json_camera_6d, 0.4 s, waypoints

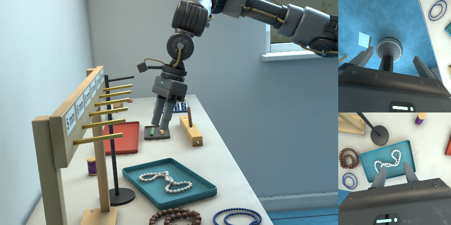R -25 28 1085, -26 96 10, -41 -20 89, 46. L 419 -84 791, 6 97 24, -74 -12 66, 110. Camera 443, -6 -97 -24
{"right": {"position": [-0.025, 0.028, 1.085], "rotation": [-0.875, -0.195, -0.442, -0.406, -0.199, 0.892], "gripper": 0.046}, "left": {"position": [0.419, -0.084, 0.791], "rotation": [-0.667, 0.215, -0.714, -0.743, -0.118, 0.659], "gripper": 0.110}}

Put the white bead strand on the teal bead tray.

{"done": true}
